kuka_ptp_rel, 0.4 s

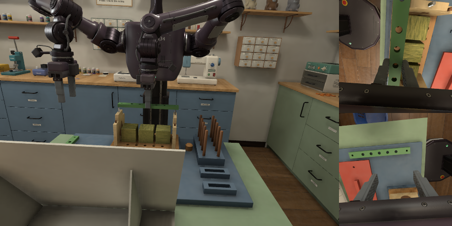R joints 136 50 -132 109 -77 25 52, 461 -275 213, 0 0 -100, -100 0 0, 68. L joints 120 14 -109 111 -69 23 96, 395 5 179, 0 0 -100, 100 0 0, 23. Torso joints 724. Base. Camera 1146 89 409, -94 0 -33, -2 100 5

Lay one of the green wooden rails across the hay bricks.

R: PTP_REL {A1 -0.04, A2 -0.05, A3 0.00, A4 -0.06, A5 0.02, A6 0.01, A7 -0.02}
L: PTP_REL {A1 -2.25, A2 -0.56, A3 -1.37, A4 -0.30, A5 1.15, A6 -2.59, A7 0.00}
L: GRIP(0.3)
